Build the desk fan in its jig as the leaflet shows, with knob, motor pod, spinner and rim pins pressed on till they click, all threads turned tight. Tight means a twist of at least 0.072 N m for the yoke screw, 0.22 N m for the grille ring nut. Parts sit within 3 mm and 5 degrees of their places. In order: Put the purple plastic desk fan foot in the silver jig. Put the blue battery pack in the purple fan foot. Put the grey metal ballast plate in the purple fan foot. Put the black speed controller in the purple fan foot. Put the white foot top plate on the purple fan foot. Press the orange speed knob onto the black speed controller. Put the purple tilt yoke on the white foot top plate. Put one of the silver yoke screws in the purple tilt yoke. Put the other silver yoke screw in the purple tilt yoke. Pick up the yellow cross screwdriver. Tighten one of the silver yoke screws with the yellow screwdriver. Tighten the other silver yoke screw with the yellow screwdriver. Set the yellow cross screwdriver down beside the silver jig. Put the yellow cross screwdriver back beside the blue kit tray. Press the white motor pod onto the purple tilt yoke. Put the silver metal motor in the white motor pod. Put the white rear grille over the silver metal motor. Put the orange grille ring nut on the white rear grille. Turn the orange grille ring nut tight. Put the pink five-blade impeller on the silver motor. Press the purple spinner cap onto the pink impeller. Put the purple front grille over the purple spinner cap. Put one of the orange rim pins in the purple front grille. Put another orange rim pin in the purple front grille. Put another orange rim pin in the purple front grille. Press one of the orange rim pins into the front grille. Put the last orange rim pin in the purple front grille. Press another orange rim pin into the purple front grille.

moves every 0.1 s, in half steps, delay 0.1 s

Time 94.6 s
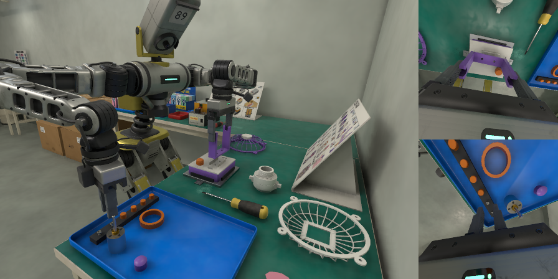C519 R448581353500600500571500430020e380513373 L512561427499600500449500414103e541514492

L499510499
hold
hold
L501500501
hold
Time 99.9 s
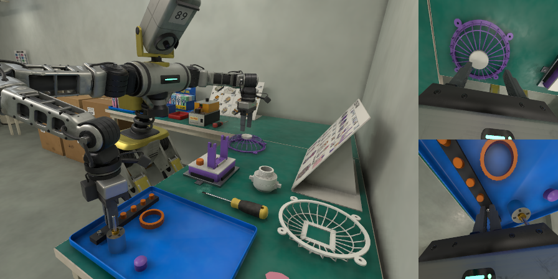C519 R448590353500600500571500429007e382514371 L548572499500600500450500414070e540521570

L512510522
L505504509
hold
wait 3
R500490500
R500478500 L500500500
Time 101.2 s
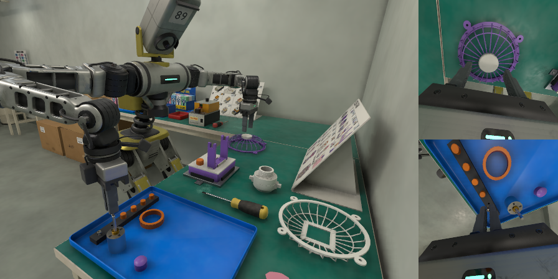C519 R451577357500600500571500429007e381513372 L549573501501600500450500414070e538521573

R561460571501498501500
R564466577
R564468577
R564468577
R564468577e590504471
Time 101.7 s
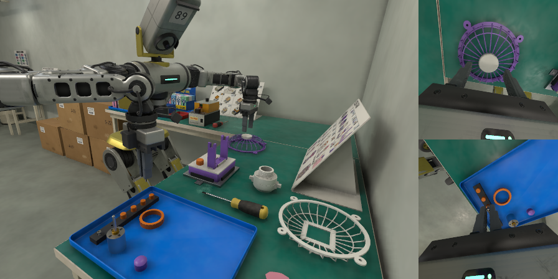C519 R467567376499600500571500430007e399518363 L549573502501600500450500414070e538521573

R565466579e598500477
R564466577
R562468579
R564466577
R564466577
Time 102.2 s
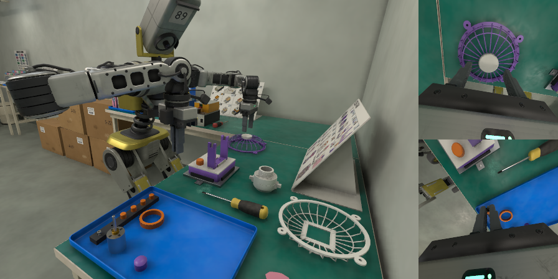C519 R484558397499600500571500430007e428517360 L549573501501600500450500414070e538521573

R564468577e614482519
R565472579e605464528 Le501496499
R567478580e601460537
R567488580
R565498579
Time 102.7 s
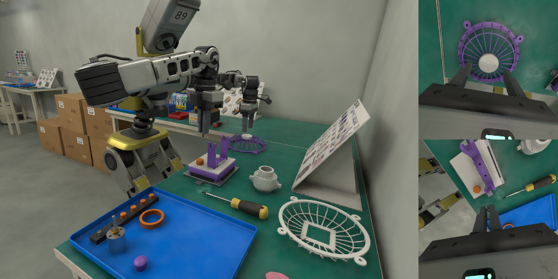C519 R502550418499600500571500430007e456510368 L549573502501600500450500414070e539520573

R557518570
R546536555
R526556531
R508568512
R500572500
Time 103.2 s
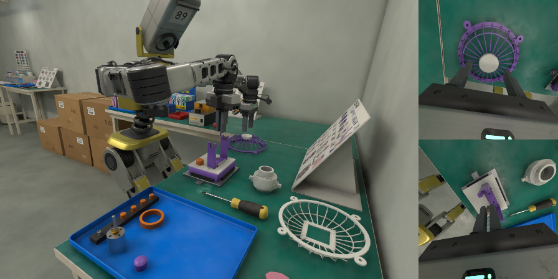C519 R514559432499600500571500430007e469515376 L549573502501600500450500414070e539520573

R499570499
R499558499e496524498
R499544499e496516498
R500528500e499512501
R500518500e499506499
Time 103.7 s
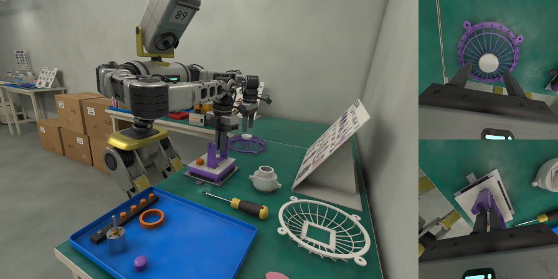C519 R513574431500600500571500430007e468522376 L549573502501600500450500414070e538519573

R500508500e501504501
Re500502500
hold
hold
hold
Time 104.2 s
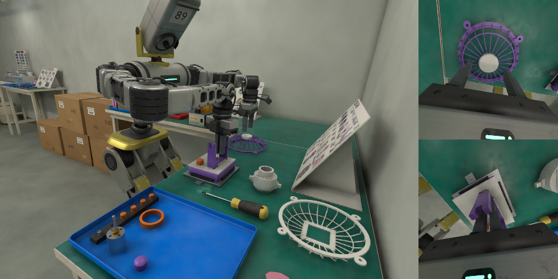C519 R513576431500600500571500430007e468522376 L549573501501600500450500414070e538520573

R501502499
R503506497
R502510496
R500512497
R501510499
R501510499
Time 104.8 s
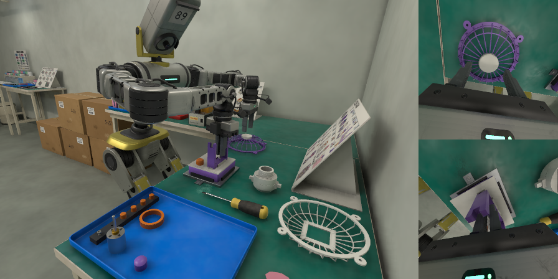C519 R514578431500600500571500430007e468523375 L549573502501600500450500414070e538520573

R500510500
R500512500
R500510500
R500510500
R500508500
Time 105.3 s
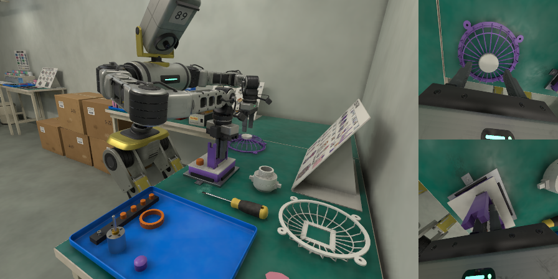C519 R514581431500600500571500430007e467525376 L549573502501600500450500414070e538520573

hold
hold
R500502500500500500510
R500502500500500500507
R500504500
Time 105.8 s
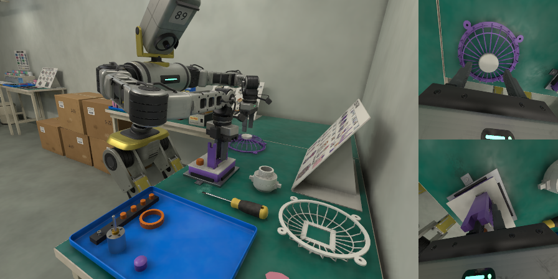C519 R514581431500600500571500430015e467525376 L549573502501600500450500414070e538520573

hold
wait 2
R500488500
R500468500
R500442500
R500424500
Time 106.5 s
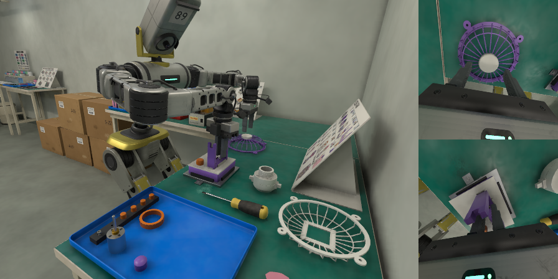C519 R514575431500600500571500430014e468522375 L549573502501600500450500414070e538520573

R500412500
R497412497499500501506
R478428474
R457452448e446472463
R440476427
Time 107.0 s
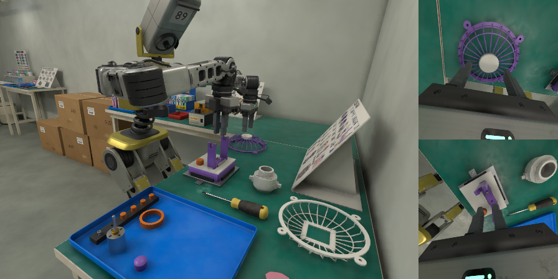C519 R509555425500600499571500430020e463512372 L549573502500600500450500414070e538520573

R435494419
R432506416
R429510415
R431512417
R431514417500502500500
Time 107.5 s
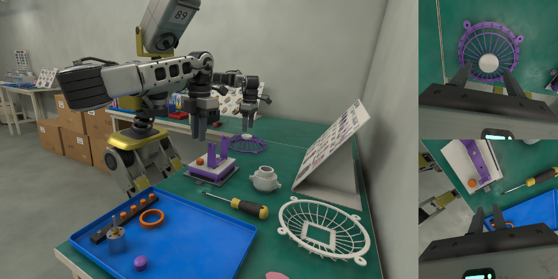C519 R491556403500600500571500430020e435514361 L549573502500600500450500414070e538520573

R431516417
R432514416
R432514416
R432516416
R432516416
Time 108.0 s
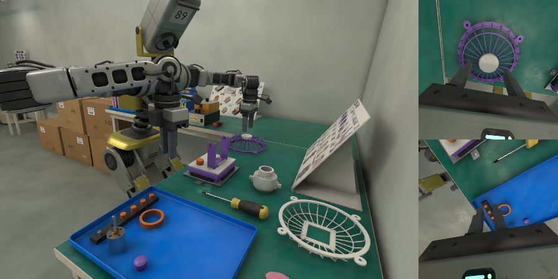C519 R472560381500600500571500429020e404516362 L549573502500600500450500414070e538520573

R432514416
R431514417
R429516415
R432516416
R432518418e450498528
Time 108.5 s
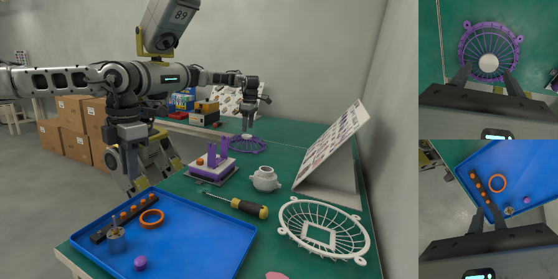C519 R454564359500600500571500429020e383514371 L549573502501600500450500414070e538520573

R442530429e462504521
R454544445
R476554468
R490558490
R500548500
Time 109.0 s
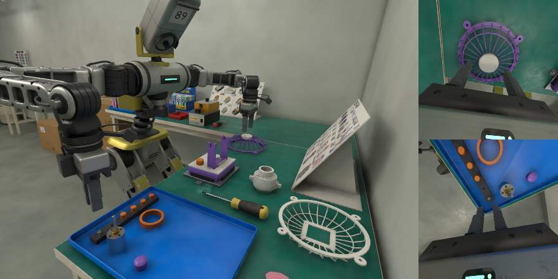C519 R444576347500600500571500429020e378514374 L549573501501600500450500414070e538520573

R501536501
R501522499
R500514500
hold
R500502500
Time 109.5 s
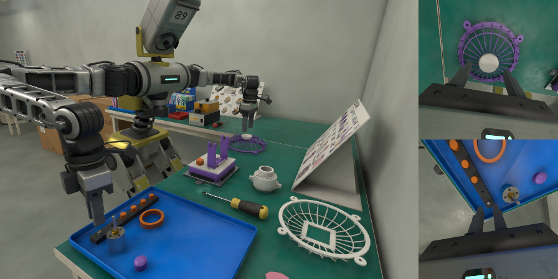C519 R444582347500600500571500429020e378514374 L549573502501600500450500414070e538520573

R500500500
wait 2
R501518499
R503536497
R501538499
R500528500
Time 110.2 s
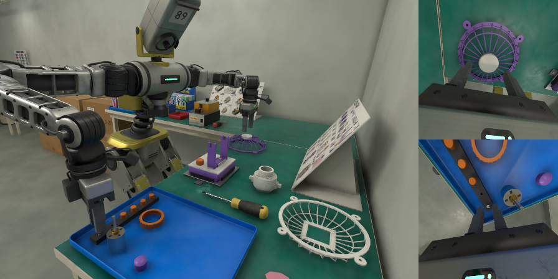C519 R444587346500600500571501429020e380514373 L549573501501600500450500414070e538520573

R501518501
R500512500
R500506500
R500502500
hold
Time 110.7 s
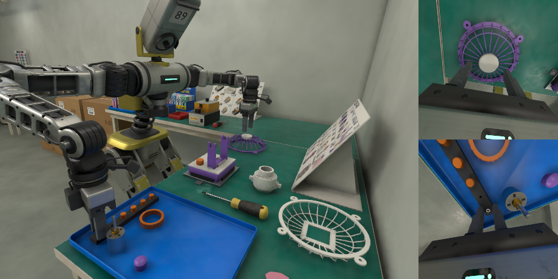C519 R444590346500600500571500429020e380514372 L549573502501600500450500414070e538520573

R500500500500500500479
hold
hold
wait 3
R500490500
R500476500
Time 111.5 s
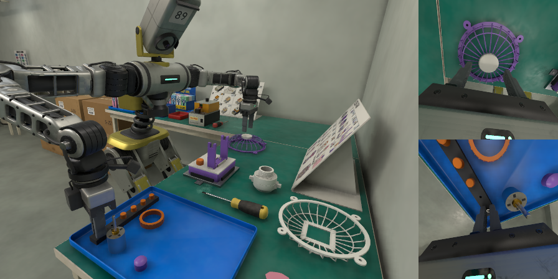C519 R444590346500600500571500429007e380514372 L549573502501600500450500414070e538520573

R500460500
R503448503
R518440522
R537440545
R553452563
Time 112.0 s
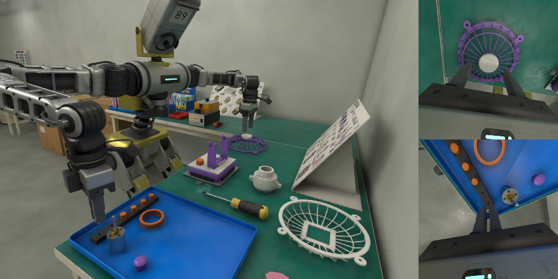C519 R447577349500600500571500429007e380514373 L549573501501600500450500414070e538520573

R561464571
R564470577
R564470577
R564470577
R565470576
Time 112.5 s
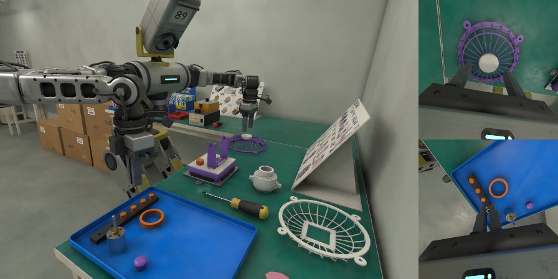C519 R463568369500600500571500429007e393516365 L549573502501600500450500414070e539520573

R564470577e585500470
R564470577e591494475
R564470577e600494481
R564472577e605494487
R565470576e606486499
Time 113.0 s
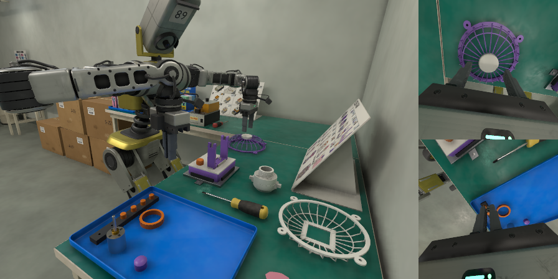C519 R480560389500600499571500429007e419515360 L549573502501600500450500414070e538520573

R565470576
R564470577
R564470577
R564476577
R564486577501498499500
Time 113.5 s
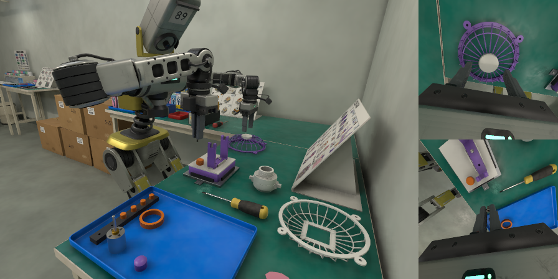C519 R498552410499600500571500429007e448511364 L549573501501600500450500414070e539520573

R557508567
R546532553
R526554531
R507568510e504524502
R500574500e494530497 Le500500500
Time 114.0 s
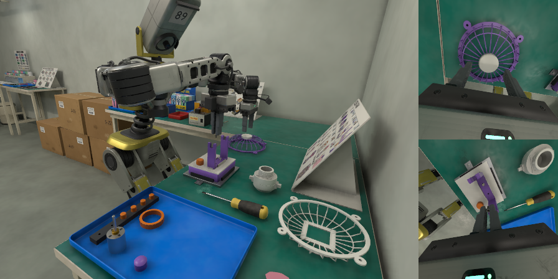C519 R509559423500600500571500430007e461514371 L549573502501600500450500414070e539520573

R499570499
R499558499
R500544500
R500528500
R500518500
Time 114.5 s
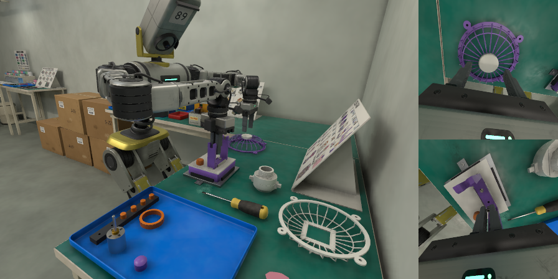C519 R509574423500600500571500430007e460521370 L549573501501600500450500414070e538520573

hold
hold
hold
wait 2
R501502499
R501508499
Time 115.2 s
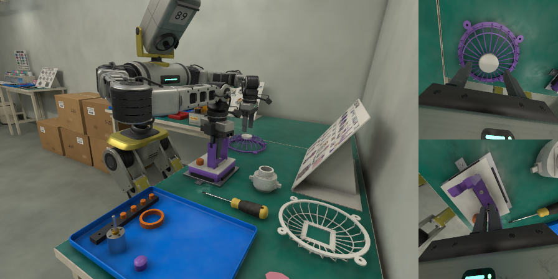C519 R509576423500600500571500430007e460522370 L549573502501600500450500414070e538520573

R501512499
R500512500499500501500
R500510500
R500512500
R500512500
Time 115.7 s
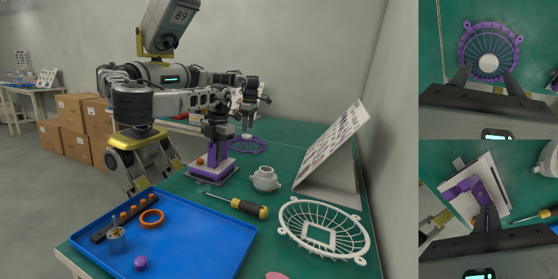C519 R509579423499600499571500430007e460523371 L549573502501600500450500414070e538520573

R501512501
R501510501
R500510500
R500508500
hold
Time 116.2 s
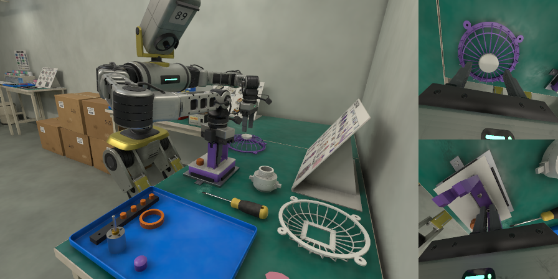C519 R510581423500600499571500430007e460525371 L549573502501600500450500414070e539520573

hold
R500500500
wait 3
R500500500500500500510
R500500500500500500507
hold
hold
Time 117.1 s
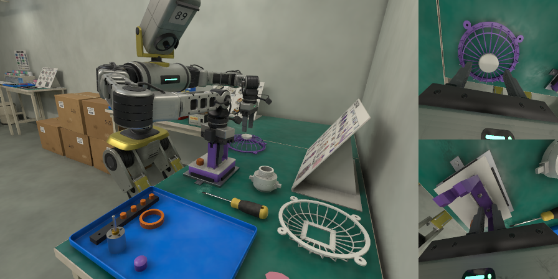C519 R510581423500600499571500430014e461524371 L549573502501600500450500414070e538520573

hold
hold
R500488500
R500470500
R501444499
R500426500
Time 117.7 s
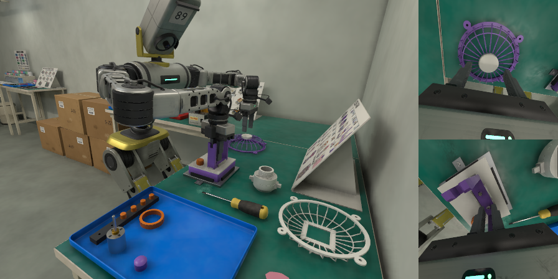C519 R510575423499600499571500430014e461522371 L549573501501600500450500414070e538520573

R500414500
R500414497500502500535
R506430486500510500500
R512450475500520500500
R517476462500530500500
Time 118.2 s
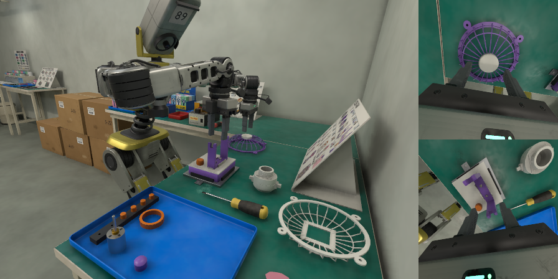C519 R511555420500600499566500425049e461513370 L549573502501600500450500414070e538520573

R521492455500536500500
R523500451501538501500e489496494
R521502453500536500500e489496494
R523502454500536500500e489496494
R523506454500538500500
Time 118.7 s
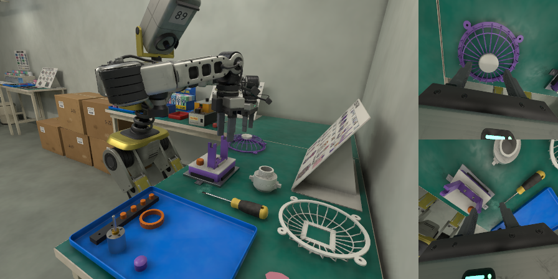C519 R516555408499600500537500407049e458512369 L549573502501600500450500414070e538520573

R523512454500538500500
R521518453499538499500
R523528451499536499500
R521538453500536500500
R521544453500538500500
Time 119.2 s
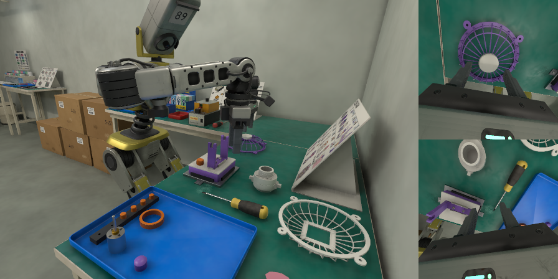C519 R522561395500600500503500400049e456514368 L549573502501600500450500414070e538520573

R521542453500538500500
R524542453500538500500
R524544453499536499500
R523546454499536499500
R521544455500536500500
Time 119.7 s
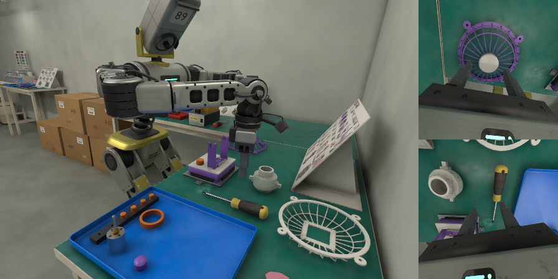C519 R528572382500600500469500405049e458520369 L549573502501600500450500414070e538520573

R520540457500534500500
R518534461499530499500
R512524472499522499500e507504504
R508514485500514500500
R504506493
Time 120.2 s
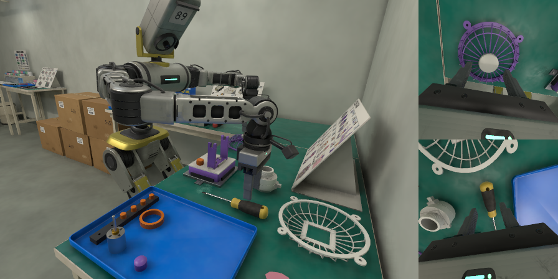C519 R532580374500600501447500415049e460522370 L549573501501600500450500414070e538520573

hold
hold
hold
hold
R500516497497500500500
R500532494
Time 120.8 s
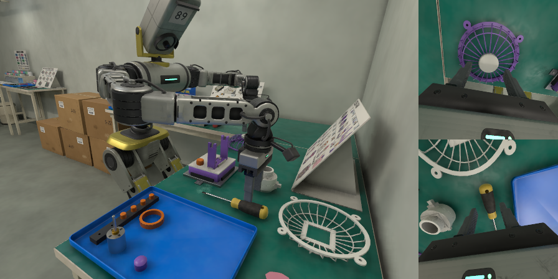C519 R532582373500600500446500416049e461523371 L549573502501600500450500414070e538520573

R500548497
R501552499
R500544500
R500526500
R500512500
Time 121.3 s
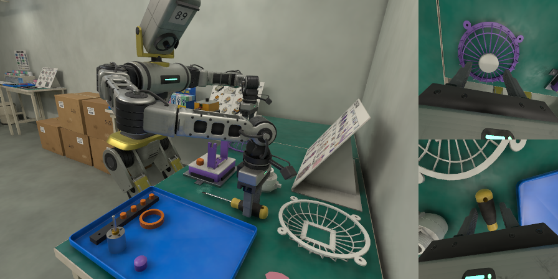C519 R532593373500600500447499415049e461528372 L549573501501600500450500414070e538520573

hold
hold
R500498500500500500460
R500498500500500500460
R500500500500500500462
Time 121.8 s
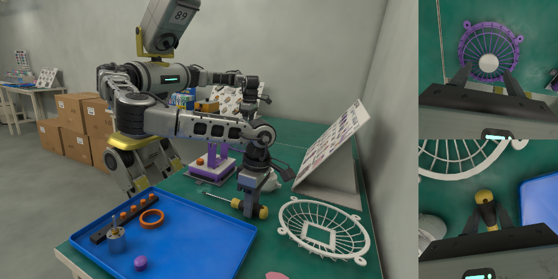C519 R533593373500600499447499415032e461529372 L549573502501600500450500414070e538520573

R499500499
hold
hold
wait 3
R500486500
R500470500
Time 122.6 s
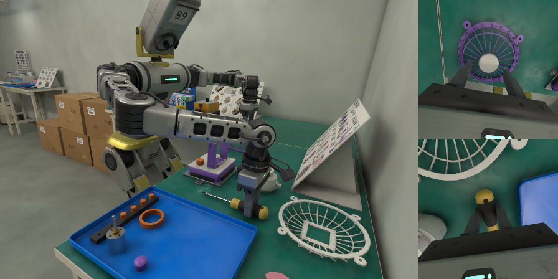C519 R532592373500600499447499415032e461528372 L549573501501600500450500414070e538520573

R500448500
R499436501500498500500e496468493
R494438505500490500500e492466491
R487454509500480500500
R480474511501470501500
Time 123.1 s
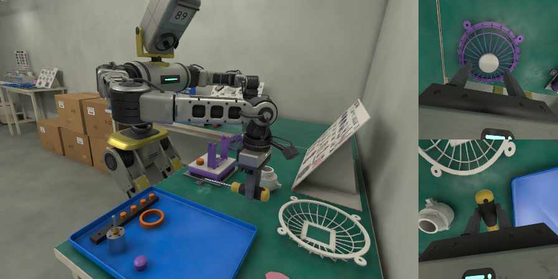C519 R531578374500600499453499412032e459521369 L549573502501600500450500414070e538520573

R478488512500464500500
R477494513500462500500
R477496513500462500500
R477498513501462501500
R478498515501462501500
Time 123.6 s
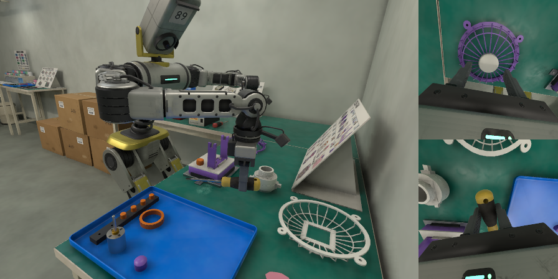C519 R525576377501600500486500401032e453521367 L549573501501600500450500414070e538520573

R478496515500462500500
R475496515500462500500
R475498515499462501500e482494492
R477498513499462501500e482490492
R477496513500462500500
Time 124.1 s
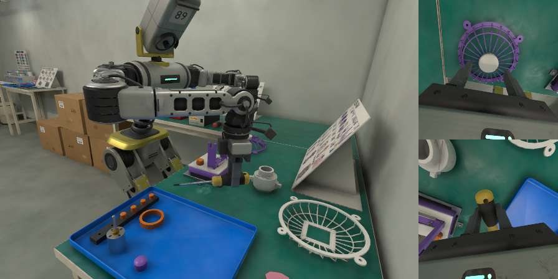C519 R519575381501600499521499402032e449520364 L549573502501600500450500414070e538520573

R475496515501462501500
R478496515501462501500
R478498515500462500500
R477498513500462500500
R475496515500462500500
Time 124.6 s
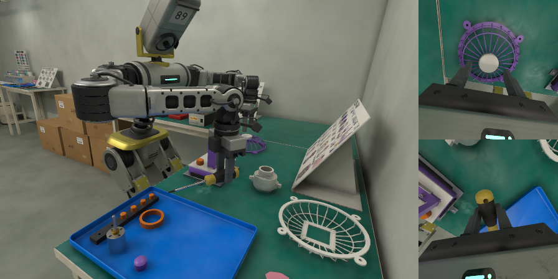C519 R513575385501600500554499416032e444520363 L549573501501600500450500414070e538520573

R475496515500462500500
R477498513500462500500
R477498513500462503500
R477498513500462503500
R477496513500462500500
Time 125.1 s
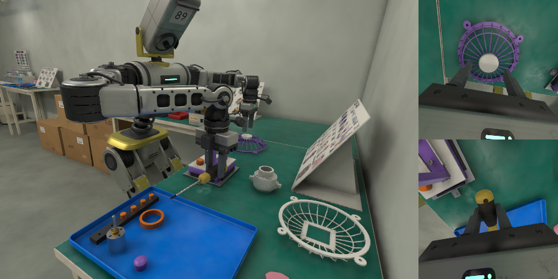C519 R507574389500600500580500440032e440520362 L549573502501600500450500414070e538520573

R475496515500462500500e482494495
R477496516500462500500e486492497
R478496515500462500500e486494497
R477498513500464500500
R477498513500464500500
